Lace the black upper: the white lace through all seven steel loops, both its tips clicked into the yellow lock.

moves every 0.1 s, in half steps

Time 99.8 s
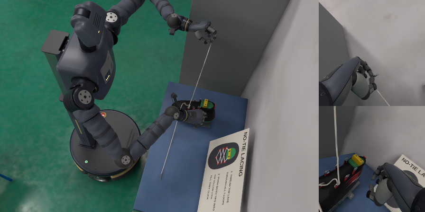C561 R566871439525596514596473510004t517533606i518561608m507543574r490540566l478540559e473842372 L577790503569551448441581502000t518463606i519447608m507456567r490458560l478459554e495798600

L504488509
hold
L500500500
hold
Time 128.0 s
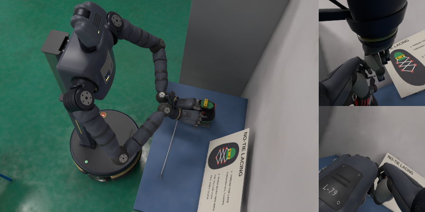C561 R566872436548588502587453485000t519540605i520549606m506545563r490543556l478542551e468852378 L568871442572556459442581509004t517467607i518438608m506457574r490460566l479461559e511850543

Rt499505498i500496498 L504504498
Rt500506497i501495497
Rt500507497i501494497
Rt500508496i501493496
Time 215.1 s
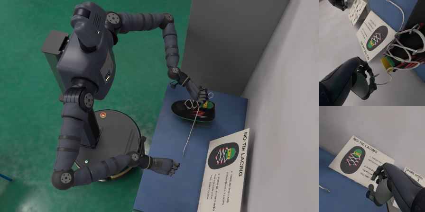C561 R531867371552586505584450479005t518533607i518561608m506544574r490540566l479539560e417812340 L580853463597524503497499600000t518463606i520448608m506456567r490459560l478459554e522822563

L498520499
L500514500
L500510500
L500506500
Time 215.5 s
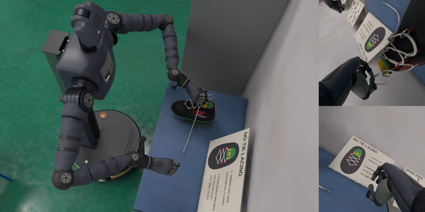C561 R531867371552586505584450479005t518533607i518561608m506544574r490540566l479539560e417812340 L580857463597523503498497600000t518463606i520448608m506456567r490459560l478459554e521824562

hold
hold
L500502500
L500506500
L500508500
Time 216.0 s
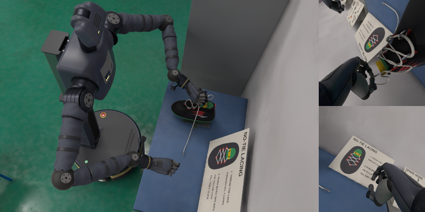C561 R531867371552586505584450479005t518533607i518561608m506544574r490540566l479539560e417812340 L580858463597523502498497600000t518463606i520448608m506456567r490459560l478459554e521824562

L500508500
L500508500
L500506500
L499506502
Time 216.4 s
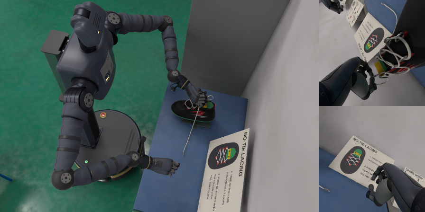C561 R531867371552586505584450479005t518533607i518561608m506544574r490540566l479539560e417812340 L580859463597523502498498600000t518463606i520448608m506456567r490459560l478459554e521825562

hold
Li500504498m500500499r500500499
Lt501496498i500505497m500500498l500500499
Lt501495498i501505497m500500497r500499498l500499498
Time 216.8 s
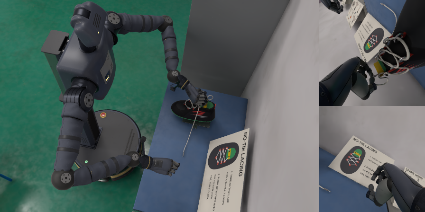C561 R531867371552586505584450479005t518533607i518561608m506544574r490540566l479539560e417812340 L580860463597523502498498600000t518463606i519448608m506456567r490459560l478459554e520826562

Lt502492496i502507495
Lt502486492i503513491m500500499
Lt503479486i504520483
Li503522481m500500499r499499499
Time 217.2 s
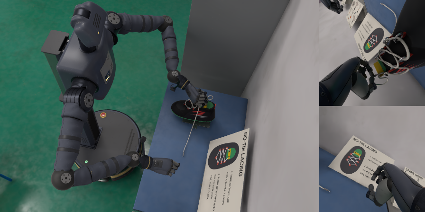C561 R531867370552586505584450479005t518533607i518561608m506544574r490540566l479539560e417812340 L580860463597523502498498600000t517462606i520448608m506456565r490458558l478458552e520826562

Lt504480487i504520484m500499499r499499498l500500499
Lt504484491i504517488m500499498l500500498
L500502500t503489494i503513491m500499498r500499498l500499498
L500504500t503490495i503511492
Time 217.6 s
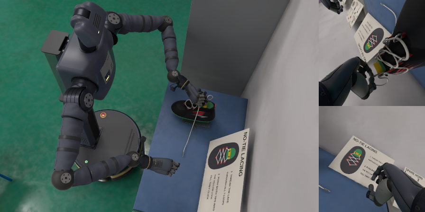C561 R531867371552586505584450479005t518533607i518561608m506544574r490540566l479539560e417812340 L580860463597523502498498600000t517462606i519448609m506455563r490457556l478458551e520826562

L500508500t503489494i503512491
L500510500t503486492i503514489l500501500
L500512500t504484490i504516487m500500501
L502514501t504482489i504518486
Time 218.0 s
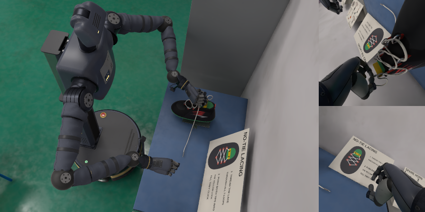C561 R531867371552585505584450479005t518533607i518561608m506544574r490540566l479539560e417812340 L580861463597523502498498600000t517462606i519448609m506455562r490456555l478458550e520826562

L502514501t505480487i505519484l501500501e502502494
L500516500t505478485i506521481e500502496
L500518500e499506497
L500514500
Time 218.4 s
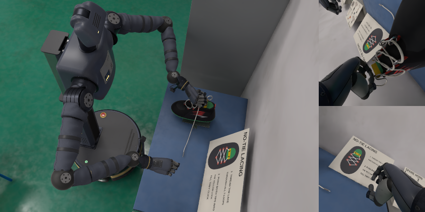C561 R531867371552585505584450479005t518533607i518561608m506544574r490540566l479539560e417812340 L580862463597523503498498600000t517462606i519448609m506455563r490456555l478458551e520827561

L500514500
hold
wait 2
L500512500
L500508500
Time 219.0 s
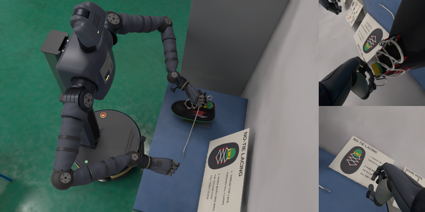C561 R531867371552585505584450479005t518533607i518561608m506544574r490540566l479539560e417812340 L580862463597523502498498600000t517462606i519448609m506455563r490456555l478458551e520827561

L500506500
L500504500
Lt504483490i504517487
L500502500t501494497i501506496
Lt500501500i500499500
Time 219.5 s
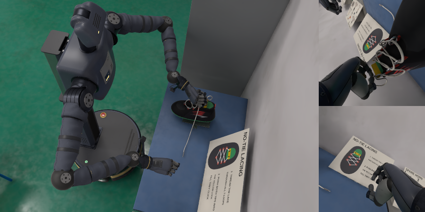C561 R531867371552585505584450479005t518533607i518561608m506544574r490540566l479539560e417812340 L580862463597524502498498600000t517462606i519448609m506455563r490456555l478458551e520826562

Lt500502500i500498500
Lt500504500i499497500
Lt500505501i499496500
Lt500506500i499491499m500502503r500502504l500502504
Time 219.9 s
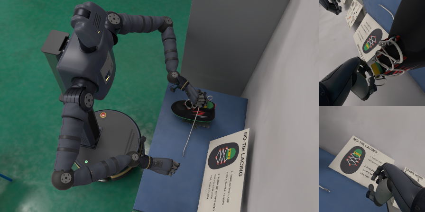C561 R531867371552586505584450479005t518533607i518561608m506544574r490540566l479539560e417812340 L580863463597524503498497600002t517467607i518444609m506455563r490456556l478458551e520826562

Lt500502500i499493499m500501504r500503506l500501503
Lm500502507r500504505l501502506
L500500500t501499500m500501507r500501505l501500503
Lm500500506r500500504l500500503
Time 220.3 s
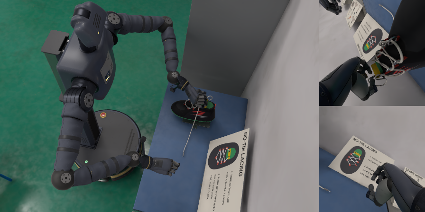C561 R531867371552586505584450479005t518533607i518561608m506544574r490540566l479539560e417812340 L580863463597523502498498600005t517468606i518438608m507457571r490460563l479460557e520826562

L496500500m500499504l500500502
L491498499m500500502r500500502
L484494499r500500502
L478492500t500505500i500496500m500500501l501500501
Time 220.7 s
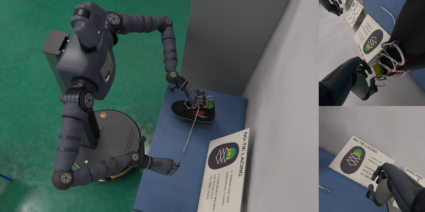C561 R531867371552586505584450479005t518533607i518561608m506544574r490540566l479539560e417812340 L577862463597523502498498600005t518468606i518438608m507457574r490460566l478460558e520827562

L474486500t499507500i499494500
L469478500i499494500
L468470498l500501501
L466466497497498501500
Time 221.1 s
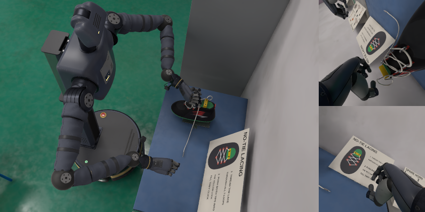C561 R531867371552586505584450479005t518533607i518561608m506544574r490540566l479539560e417812340 L571856463597524502498498600015t517474606i517431608m507456574r490460566l479461559e520826563

L469468492491494504500t500501500e504494493
L474474486483490508500
L476480478476486511500
L478486474473484513500
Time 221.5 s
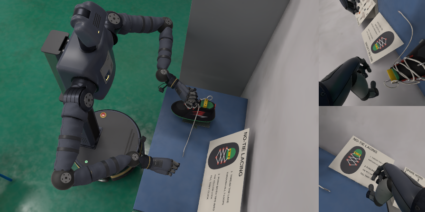C561 R531867371552586505584450479005t518533607i518561608m506544574r490540566l479539560e417812340 L565852459595531507489512599016t517475606i517431608m507456574r490460566l479461560e520827560

L480486475471484512500
L480488475470482514500
L480488475470482514500
L481488474470482514500e500528460
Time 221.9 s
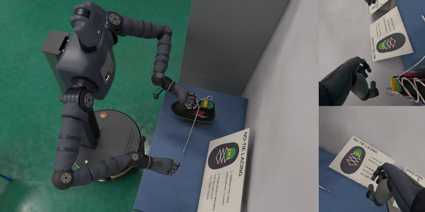C561 R531867371552586505584450479005t518533607i518561608m506544574r490540566l479539560e417812340 L560849454589543510474531591016t517475606i517431608m507456574r490460566l479461560e520834553

L483488475470482514500
L483488475470482514500
L482488477470482514500
L482490477470482514500
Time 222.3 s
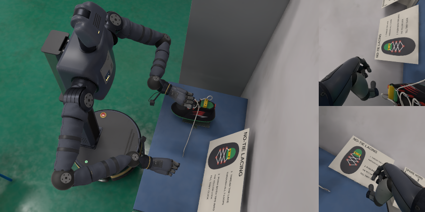C561 R531867371552586505584450479005t518533607i518561608m506544574r490540566l479539560e417812340 L556847449582556510458547578016t517475606i517431608m507456574r490460566l479461560e518841543

L486498474471484515500
L490508475474486519500
L496520473475486524500e488522464
L498530473474488526500e485520467
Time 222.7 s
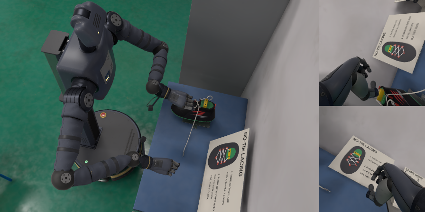C561 R531867371552586505584450479005t518533607i518561608m506544574r490540566l479539560e417812340 L554851443571571506442553562016t517475606i517431608m507456574r490460566l479461560e515847534

L501534472475490524500
L501536472477490525500
L501536472476490527500
L501536472476490527500
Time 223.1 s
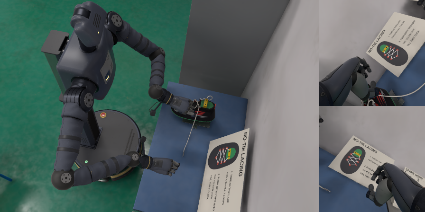C561 R531867371552586505584450479005t518533607i518561608m506544574r490540566l479539560e417812340 L553859436554584497427549547016t517475606i517431608m507456574r490460566l479461560e511852528

L501536472476490527500
L501536472476490527500
L501540472477490525500
L500546469477490521500t501496500i501504500e481516478
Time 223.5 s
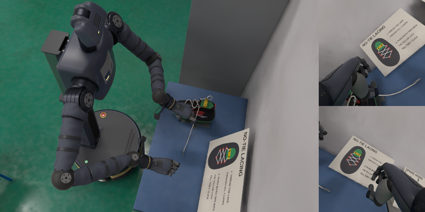C561 R531867371552586505584450479005t518533607i518561608m506544574r490540566l479539560e417812340 L553868429537592485415540533016t517475606i517431608m507456574r490460566l479461560e505857523

L500558460480492516500t501495500i501505500e479516473
L500570452485494512500i501505500e474516467
L498576447487494509500i500504500e472516458
L498580444488494504500e474510455
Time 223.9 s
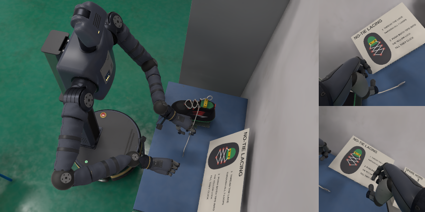C561 R531867371552586505584450479005t518533607i518561608m506544574r490540566l479539560e417812340 L552884418530593477410535524008t518470606i518437608m507456574r490460566l479461560e500860516

L496580443489494502500t500499500e494494458
L496576447491496504500t499501499i500502499e511480460
L500556462493496503500t500494497i501508496m500500498r500500498l500499498e518476469
L500534478496498502500t500499499i500502499m499500500r500500499l501500500e514482478
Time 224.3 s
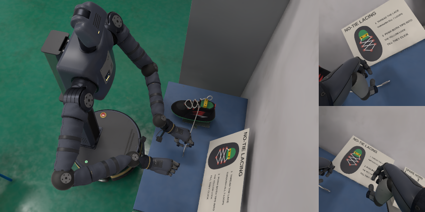C561 R531867370552586505584450479005t518533607i518561608m506544574r490540566l479539560e417812340 L552898408528592472408534519003t518467605i519442606m507456573r490460565l478461559e501857507

L499514490497500501500t501493498i501506498m500500498r500500498l500500498e508490491
Lt500501502i499496502m500500501r500500501l500500501
hold
Li499495502
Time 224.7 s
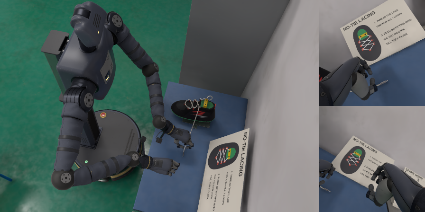C561 R531867371552585505584450479005t518533607i518561608m506544574r490540566l479539560e417812340 L551899407528592471408534519004t518467606i518439607m506457574r490460566l478461559e502856506

L500502500
L500510496502500508500t500501500
L499518490502502515500e511484486
L500526486505502522500e520472480
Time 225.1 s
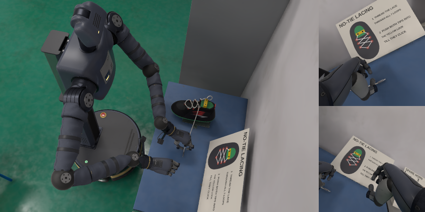C561 R531867371552585505584450479005t518533607i518561608m506544574r490540566l479539560e417812340 L551902406521594473406527520005t518468606i518438608m506457574r490460566l478461560e502854504

L500532486506502528500e520470472
L500532488504502524500e517472477
L500526493502502515500e513476483
L500520500502500508500e509484489
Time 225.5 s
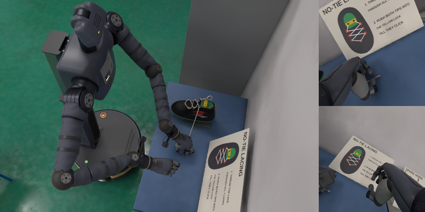C561 R531867370552586505584450479005t518533607i518561608m506544574r490540566l479539560e417812340 L550909404507597475403512521006t518468606i518438608m506457574r490460566l478461560e506848499

L500512500e506490494
L500508500
L500506500
hold
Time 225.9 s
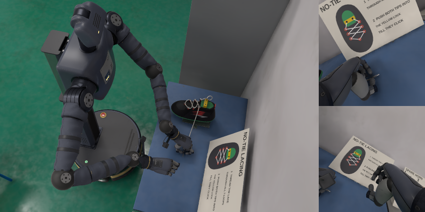C561 R531867371552585505584450479005t518533607i518561608m506544574r490540566l479539560e417812340 L550910404506597476403511521005t518468606i518438608m506457574r490460566l478461560e507847498

hold
Lt500497501i501504500
Lt500496501i501505500
hold
Li500505500
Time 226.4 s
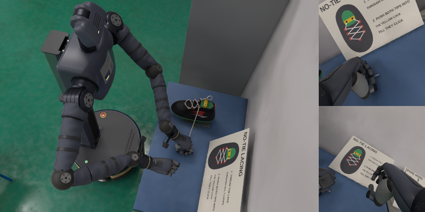C561 R531867371552585505584450479005t518533607i518561608m506544574r490540566l479539560e417812340 L550910403506597476403511521000t518464606i519442608m506457574r490460566l478461560e507847498

Lt500499500i500505500
Lt500499501i501505500
Lt500498501i501504500
Lt500502501i500501500
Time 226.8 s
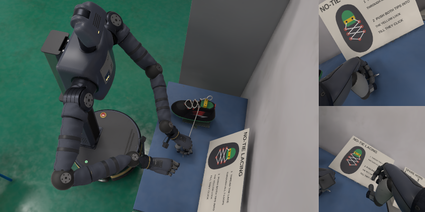C561 R531867371552585505584450479005t518533607i518561608m506544574r490540566l479539560e417812340 L550910403506597476403511521000t518463606i519447609m506457574r490460566l478461560e507847498

Lt500500499i500502498r500500499
Lt500497498i500504497m500500497r500500497l501500497
Lt500496498i501505497
Lt500495498m500500497r500500497
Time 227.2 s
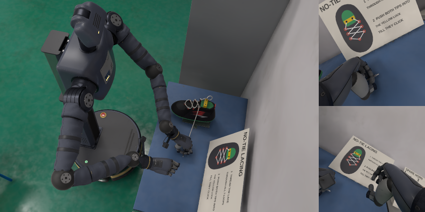C561 R531867371552586505584450479005t518533607i518561608m506544574r490540566l479539560e417812340 L550911403506597476403511521000t518463606i519448608m507456572r490460564l479461557e507847498

Li501505497m500500497r500500497l501499498
Lm500500497l501499498
Lm500500497r500500497l500500498
Lm500500497r500500497l500500498
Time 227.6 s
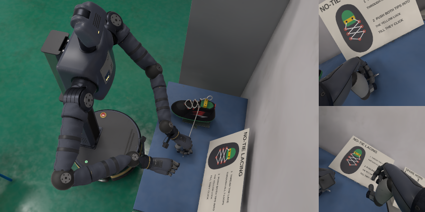C561 R531867371552585505584450479005t518533607i518561608m506544574r490540566l479539560e417812340 L550911403506597476403511521000t518463606i519448608m507456568r490460561l479460555e506847498

L501498503
L501490503m500500497r500499497l500499498
L503474507501502498500t500496498i501504498m500500497l500499498e519486512
L504458512500502496500t500498499i501503499m500499498e533474523
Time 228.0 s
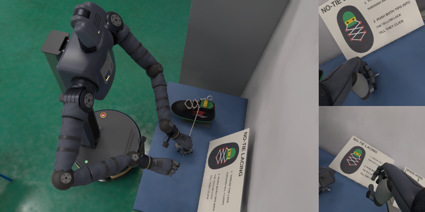C561 R531867371552586505584450479005t518533607i518561608m506544574r490540566l479539560e417812340 L550909404506597476403511521000t518463606i519448608m507456565r490459558l479459553e508846499

L509446527502502489500i500502499m500499500r500499500l500499500e536474537
L510436540504504486500m500500502r500499502l500500501e533484549
L512430545505504484500t500497499i500503499e527490555
L513428546506504483500i501504498r500500501
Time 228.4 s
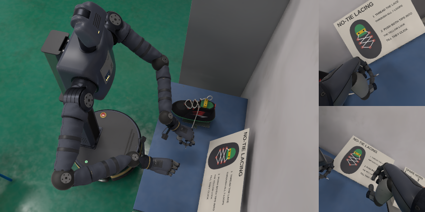C561 R531867371552586505584450479005t518533607i518561608m506544574r490540566l479539560e417812340 L553895412515596478405520524000t518463606i519448608m507456566r490458559l478459553e515842509

L515428547505504482500t501496498m500500499r499500499
L515428547505504482500t501495497i501504497m500499498r499499498l500500499
L514428549506504483500i501505497e527470548
L515428547507504481500m500499498r500499498l500499498e526466545
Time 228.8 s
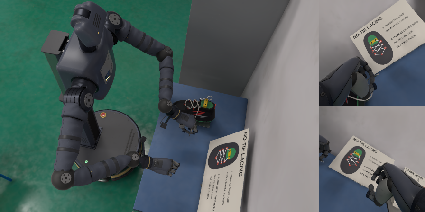C561 R531867371552585505584450479005t518533607i518561608m506544574r490540566l479539560e417812340 L556881421526594480409531527000t518463606i519448608m507455564r490458557l478459552e521837520

L514434545507504481500e521468542
L515440540510506480500e518468535
L515448533518508479500e517466525
L514458526524508477500i500504498e516466512
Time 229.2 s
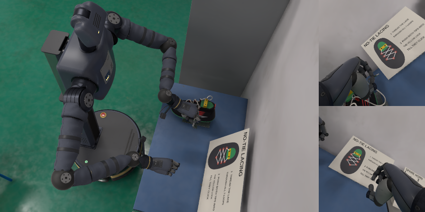C561 R531867371552585505584450479005t518533607i518561608m506544574r490540566l479539560e417812340 L561865432542590487417544535000t518463606i520448608m507455563r490457556l478458551e526830528

L515464521525510476500t500497499i500502499m500500501l501500501e516462508
L516466520527510477500t500498499m500501502r500501502l501501502e515464507
L516466520527510477500m500501503r500501503e512468508
L515466521527510477500m500501503l501501502e511466509
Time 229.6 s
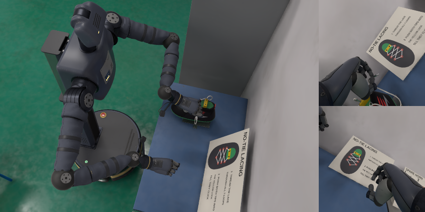C561 R531867371552586505584450479005t518533607i518561608m506544574r490540566l479539560e417812340 L565857436557582500429550550000t518463606i519448608m507456565r490458558l478459552e529822530

L515466521527510477500r500500502e511464509
L515468521527510477500e510466511
L515468521528510475500e509466513
L517470522528510475500e508466514
